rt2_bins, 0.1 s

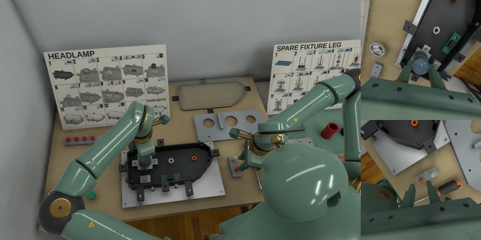R 372 -59 84, 10 15 -98, 86 -51 1, 30. L 511 243 97, 0 1 -100, -100 -3 0, 41. Base. Camera 89 314 902, 52 -24 -82, -37 -93 4

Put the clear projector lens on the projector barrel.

0 128 128 128 128 128 128 186 128 128 126 128 128 128 183 128 128 128
